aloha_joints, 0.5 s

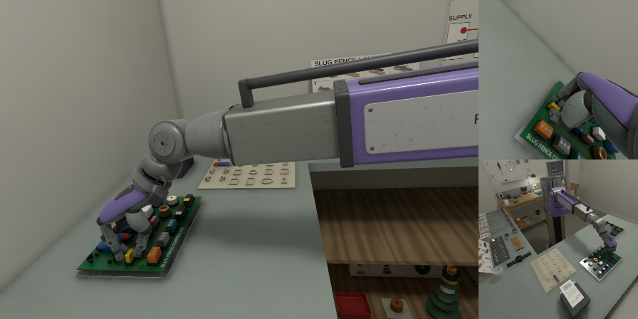R joints -6 84 126 14 -47 -22, 756 119 43, 4 2 -100, 93 36 4, 14, tips 15 34 121, 23 63 123, 5 61 122, -8 29 66, -17 31 58. Torso joints 649. Base. Camera 380 432 376, 37 -85 -38, -93 -36 -10
[-0.101, 1.472, 0.126, 0.241, -0.815, -0.378, 0.15, 0.015, 0.034, 0.121, 0.023, 0.063, 0.123, 0.005, 0.061, 0.122, -0.008, 0.029, 0.066, -0.017, 0.031, 0.058, 0.649, 0.000, 0.000, 0.000]

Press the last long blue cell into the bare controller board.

[-0.014, 1.504, 0.115, 0.101, -0.822, -0.157, 0.22, 0.015, 0.030, 0.122, 0.023, 0.065, 0.123, 0.006, 0.065, 0.123, -0.008, 0.029, 0.075, -0.017, 0.032, 0.065, 0.649, 0.000, 0.000, 0.000]
